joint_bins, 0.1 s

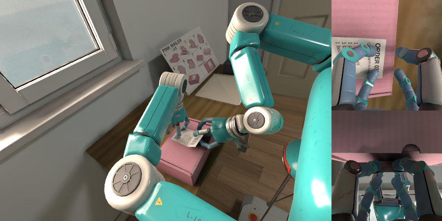R joints 124 20 -99 127 54 -91 91, 406 9 837, 81 6 -59, 36 74 57, 26, tips 0 -20 123, 21 0 123, 0 20 123, -20 0 123. L joints 93 26 -61 86 77 -99 -55, 510 25 826, 16 2 -99, 64 76 12, 42, tips 0 26 124, 29 0 123, 0 -29 123, -26 0 123. Torso joints 260. Base. Camera 205 341 1273, 57 -55 -61, -78 -59 -20

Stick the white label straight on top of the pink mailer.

128 128 128 128 128 128 128 54 128 128 128 128 128 128 128 128 128 128 128 128 128 128 128 128 128 128 128 86 128 128 128 128 128 128 128 128 128 128 128 128 128 128 128 128
